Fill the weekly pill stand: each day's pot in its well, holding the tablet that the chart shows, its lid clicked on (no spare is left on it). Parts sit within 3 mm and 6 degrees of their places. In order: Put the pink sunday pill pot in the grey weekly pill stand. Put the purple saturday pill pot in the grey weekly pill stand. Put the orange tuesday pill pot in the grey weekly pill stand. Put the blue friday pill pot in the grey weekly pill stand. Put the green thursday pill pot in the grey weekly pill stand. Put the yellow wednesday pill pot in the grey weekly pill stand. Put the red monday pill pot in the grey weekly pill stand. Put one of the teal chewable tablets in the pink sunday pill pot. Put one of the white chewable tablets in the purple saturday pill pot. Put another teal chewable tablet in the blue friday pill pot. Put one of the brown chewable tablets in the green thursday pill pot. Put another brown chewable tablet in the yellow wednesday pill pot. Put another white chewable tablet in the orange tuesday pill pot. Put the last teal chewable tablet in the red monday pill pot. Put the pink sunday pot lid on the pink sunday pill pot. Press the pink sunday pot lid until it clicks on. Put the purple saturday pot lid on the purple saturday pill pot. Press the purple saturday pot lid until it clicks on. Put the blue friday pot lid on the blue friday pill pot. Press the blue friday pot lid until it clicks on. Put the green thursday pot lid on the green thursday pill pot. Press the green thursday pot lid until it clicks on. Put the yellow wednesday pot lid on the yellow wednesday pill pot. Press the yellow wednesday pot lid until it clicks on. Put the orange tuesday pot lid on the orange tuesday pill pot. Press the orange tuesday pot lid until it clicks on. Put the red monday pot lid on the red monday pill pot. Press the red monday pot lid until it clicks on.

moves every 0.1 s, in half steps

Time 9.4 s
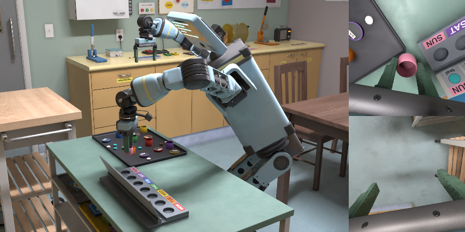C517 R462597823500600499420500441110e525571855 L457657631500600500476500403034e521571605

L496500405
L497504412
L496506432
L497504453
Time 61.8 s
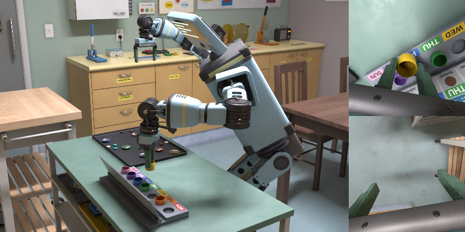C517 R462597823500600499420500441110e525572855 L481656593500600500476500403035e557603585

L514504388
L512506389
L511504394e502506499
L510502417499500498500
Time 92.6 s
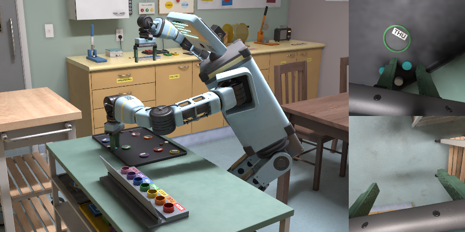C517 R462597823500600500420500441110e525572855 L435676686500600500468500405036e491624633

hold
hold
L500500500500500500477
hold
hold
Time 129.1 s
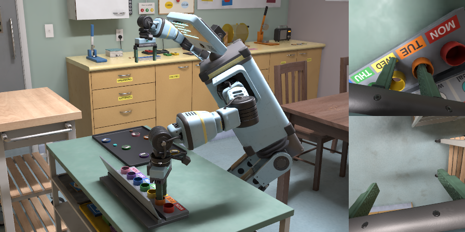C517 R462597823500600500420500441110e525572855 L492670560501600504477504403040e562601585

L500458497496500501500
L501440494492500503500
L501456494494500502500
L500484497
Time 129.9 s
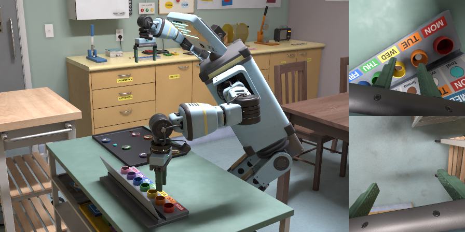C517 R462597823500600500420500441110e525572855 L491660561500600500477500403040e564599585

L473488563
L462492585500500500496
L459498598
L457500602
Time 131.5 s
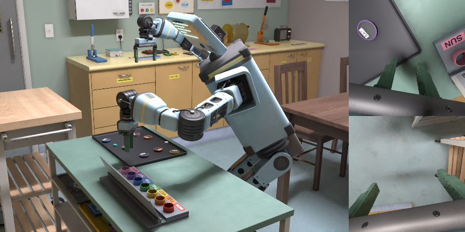C517 R462597823500600500420500441110e525572855 L455660646500600500477500403036e518617600

L455504603e425514563
L456504604e426516572
L456506604e431512576
L455504603e436506579
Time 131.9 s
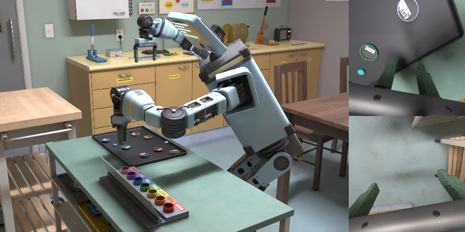C517 R462597823500600500420500441110e525572855 L445660669500600500477500403036e502620615

L458506603e441504583
L458510600e448504586
L457518599e453504589
L461528591
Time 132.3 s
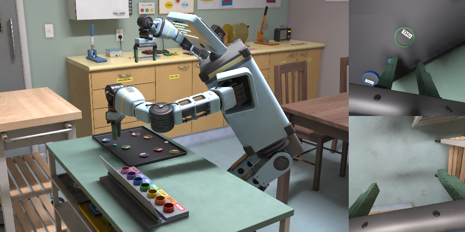C517 R462597823500600500420500441110e525572855 L436664690501600500477500403036e490621633

L473534566
L484536533
L494524512
hold
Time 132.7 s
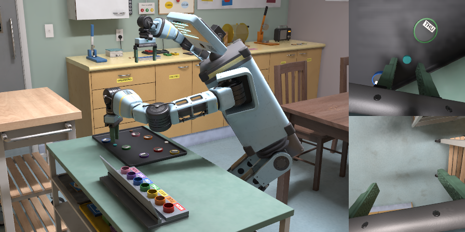C517 R461597823500600500420500441110e525572855 L433669697500600500477500403036e487623643

hold
hold
L500514500
L499528498
L499534498
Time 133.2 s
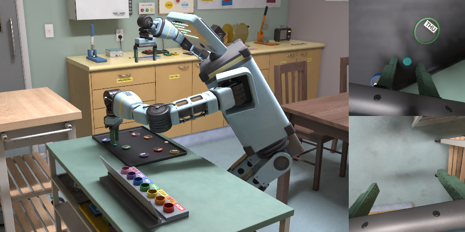C517 R462597823500600500420500441110e525572855 L433672697500600500477500403036e487625643

L500528500
L500518500
hold
L500500500
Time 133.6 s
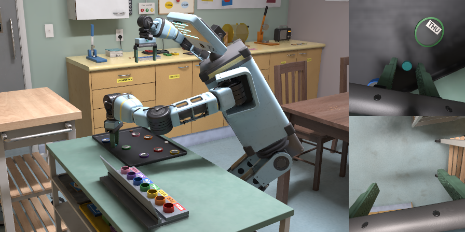C517 R462597823500600500420500441110e525572855 L433676697500600500477500403036e488627643

L500500500500500500478
hold
hold
hold
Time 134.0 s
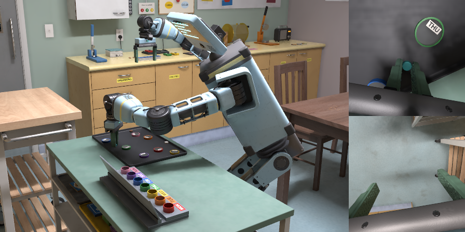C517 R462597823500600500420500441110e525572855 L433676697500600500477500403017e488627643

hold
L500500500500500500496
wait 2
L502480499
L504456495
L510438473
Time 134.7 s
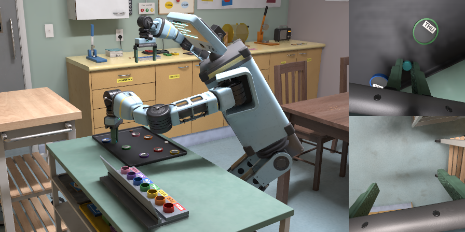C517 R461597823500600500420500441110e525572855 L434670696500600500476500403017e488625642

L522436448
L532454421e527478424
L540476403e540486411
L542490397e550496411
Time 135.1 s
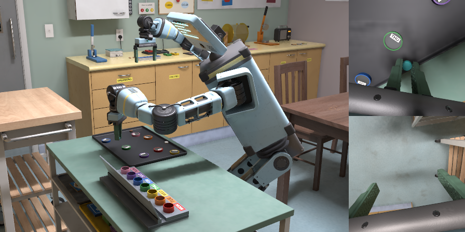C517 R462597823500600499420500441110e525572855 L441662678500600500476500403017e493621627

L542496397e558496412
L543496398
L545498397
L542496397
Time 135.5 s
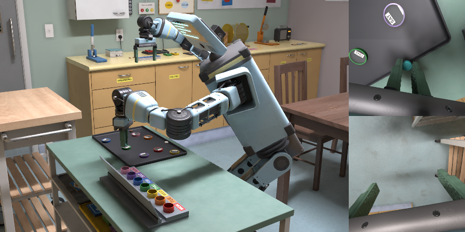C517 R462597823500600499420499441110e525572855 L450661656500600500476500403017e507620609

L542496397
L544496396
L542496397
L542498397
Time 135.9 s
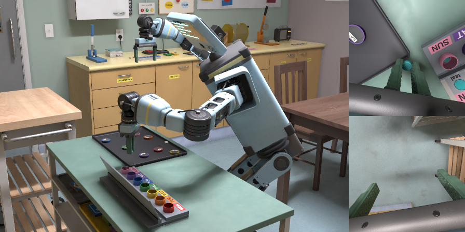C517 R462597823500600499420499441110e525572855 L459660634500600500476500403017e523616596

L542500397
L544500396
L544500396
L541502395
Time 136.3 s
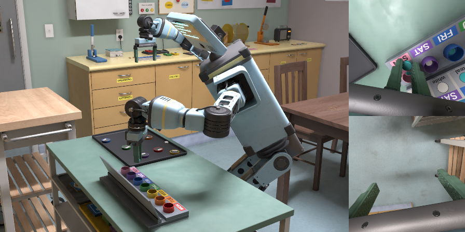C517 R462597823500600499420499441110e525572855 L469660612500600500476500403017e540611588

L541504395
L544504396
L545504397
L543504398
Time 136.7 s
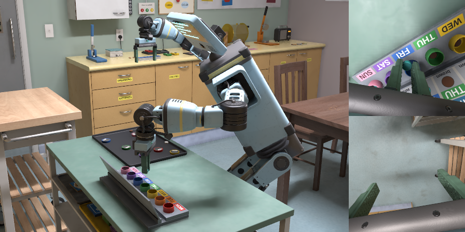C517 R462597823500600499420499441110e525572855 L478661589500600500476500403017e554604585

L544504396
L542504397
L542504397e528492498
L544504396
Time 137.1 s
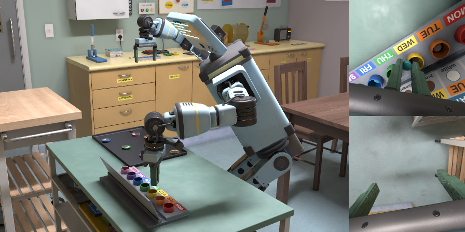C517 R462597823500600499420499441110e525572855 L487662567500600501477501403017e562600585

L543504398
L543506398
L540508403499500498500
L531510426
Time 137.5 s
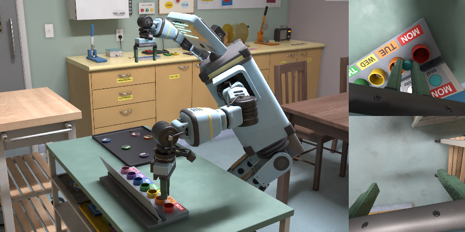C517 R462597823500600499420499441110e525572855 L496663546500600501477501403017e563600585

L521508451
L510504476
L503502493
hold
hold
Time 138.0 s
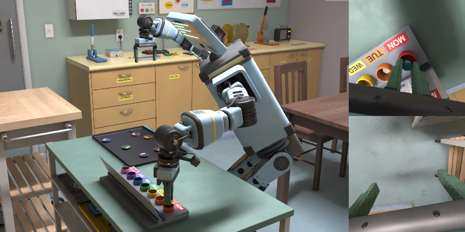C517 R462597823500600500420500441110e525572855 L498664542500600500476500403017e561601585

L497510500
L497518500
hold
hold
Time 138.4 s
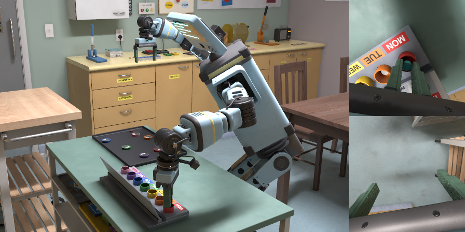C517 R461597823500600500420500441110e525572855 L498666541500600500476500403017e561601585

hold
L500500500
hold
L500500500500500500523
hold
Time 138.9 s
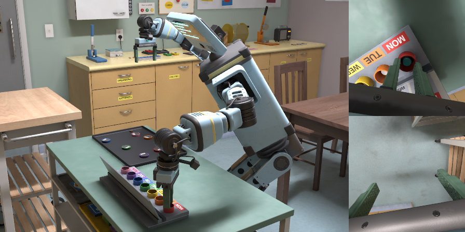C517 R462597823500600500420500441110e525572855 L498666541500600500476500403032e561601585

hold
hold
hold
hold
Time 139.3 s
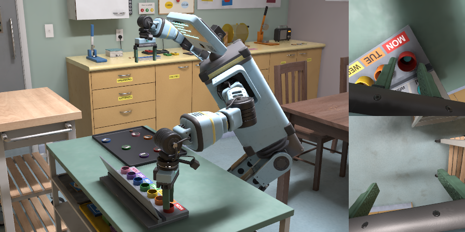C517 R462597823500600500420500441110e525572855 L498666541500600500476500403040e561601585

hold
L505494514504500499500
L510488527508500497500
L509492530506500498500
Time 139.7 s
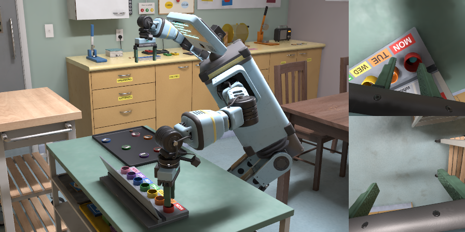C517 R462597823500600500420500441110e525572855 L499665545501600504476504403040e562600585

L507502524
L505514514
L501520504
L500526500
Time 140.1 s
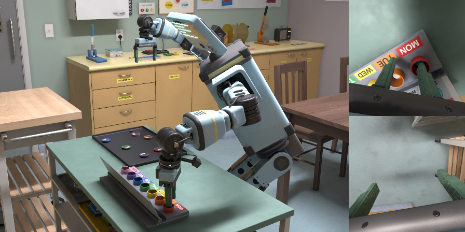C517 R462597823500600500420500441110e525572855 L500668548501600504477504403040e564599585

L500528500
L500518500
L500508500
L497504500
hold
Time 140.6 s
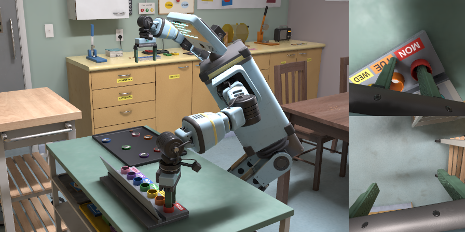C517 R462597823500600499420499441110e525572855 L500671548501600504477504403040e563600585

L496504501
L496504501
L496504501
L497502500
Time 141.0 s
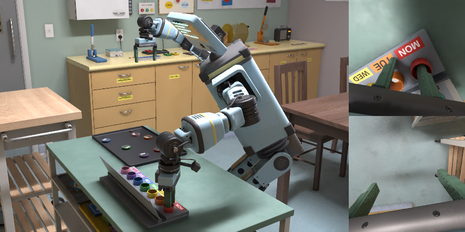C517 R462597823500600499420499441110e525572855 L499671548501600504477504403040e563600585

L498496501
L498484501
L502458499496500501500
L503440498492500503500
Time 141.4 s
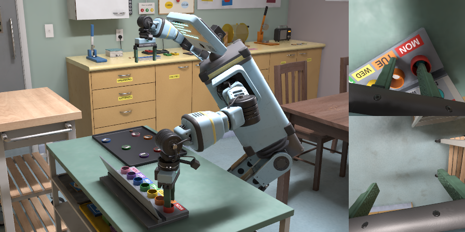C517 R461597823500600500420500441110e525572855 L499667548501600503477503403040e564599585

L503456498494500502500
L502484499
hold
hold
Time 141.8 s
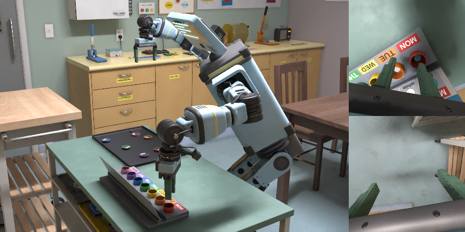C517 R461597823500600500420500441110e525572855 L499661547500600500477500403040e566597585

L496492515
L491484536
L483486566e518496502
L477492592500500500515e516496501
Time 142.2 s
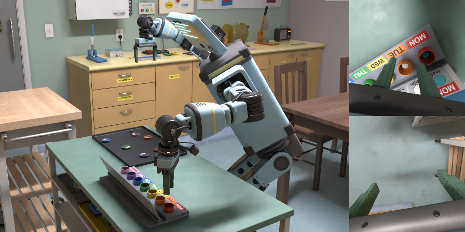C517 R462597823500600500420500441110e525572855 L497659555500600500477500403040e568596585

L473498607e511496502
L474500612e500502500
L474498612
L472498613
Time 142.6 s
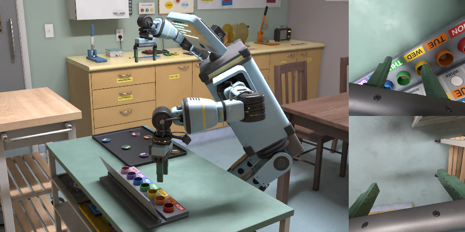C517 R462597823500600500420500441110e525572855 L492658578500600499477499403055e568597585

L473500614
L472500613501500502500
L472500613
L472500613
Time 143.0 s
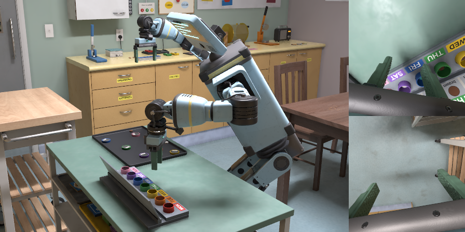C517 R462597823500600500420500441110e525572855 L486658603500600499477499403055e561600585

L474500612
L472502613
L472502613
L473502614e411536523
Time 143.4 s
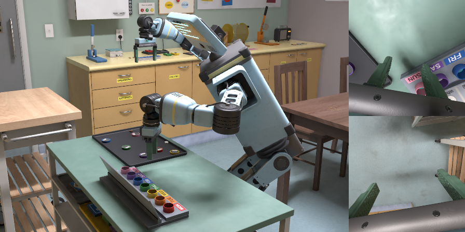C517 R462597823500600500420500441110e525572855 L480659627500600499477499403055e546608587

L472500613e410532529
L472500613e407536539
L475504613502500499500
L475506613
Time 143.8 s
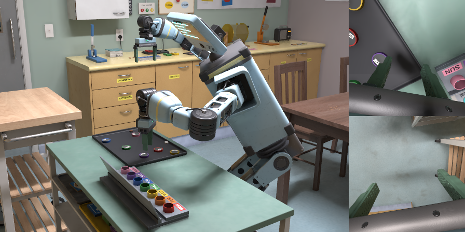C517 R462596823500600500420499441110e525572855 L474659651500600500477500403055e526616595

L474506612
L474504612
L474502612e418514575
L474504612e422494577
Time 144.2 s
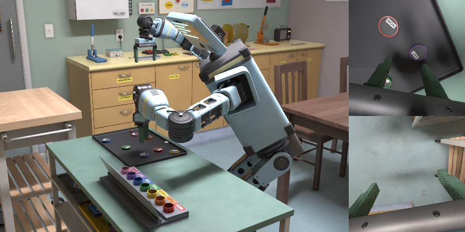C517 R461597823500600500420500441110e525572855 L469660675500600500477500403055e507622610

L472504610e428488582
L474504612e436496589
L474502612e441486590
L474504612e448482593
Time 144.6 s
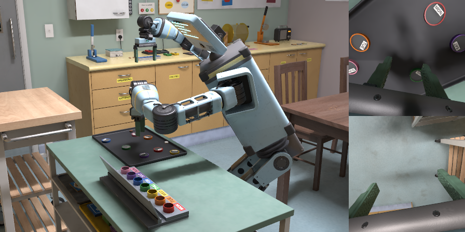C517 R461597823500600500420500441110e525572855 L463661699501600499477500403055e492619629

L474504612e456490600
L474506612e465500603
L475516606e474506602
L476524601e482506596
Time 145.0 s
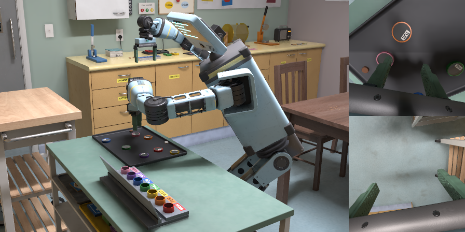C517 R462597823500600500420500441110e525572855 L457662723501600499477500403055e484618652

L482532572
L490534541
L496524515
hold
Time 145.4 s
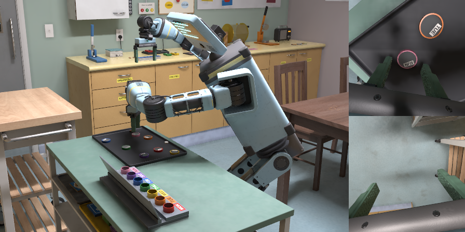C517 R461597823500600500420500441110e525572855 L455669733501600500477500403055e483621662

hold
hold
L499516498
L498530497
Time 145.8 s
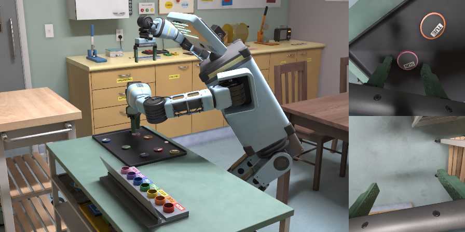C517 R462597823500600500420500441110e525572855 L455671733500600500477500403055e483621662

L498534497
L499528498
L500518500
hold
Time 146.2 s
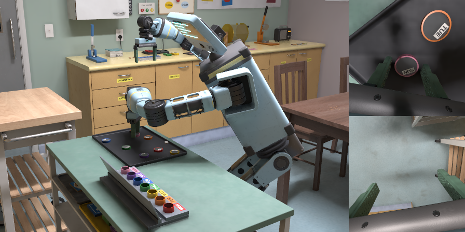C517 R462597823500600500420500441110e525572855 L454676733500600500477500403055e484625662

hold
L501498502500500500481
hold
hold
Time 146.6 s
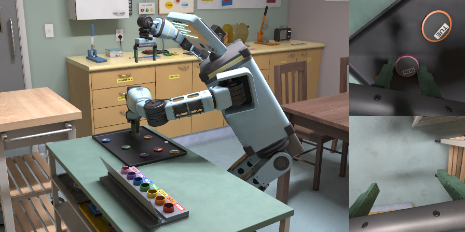C517 R462597823500600500420500441110e525572855 L454676733500600500477500403041e484625662

hold
hold
L500500500500500500494
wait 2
L499480498
L499456496
L501428480
